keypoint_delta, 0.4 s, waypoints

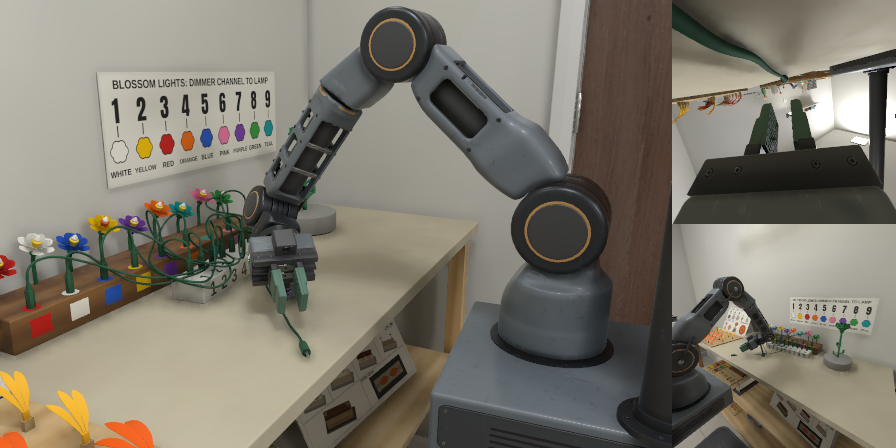R -62 312 775, 24 47 -85, 96 0 27, 19. Base. Camera 366, 0 25 97, 100 0 0

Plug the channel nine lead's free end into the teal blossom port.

R514511462499499499499499498
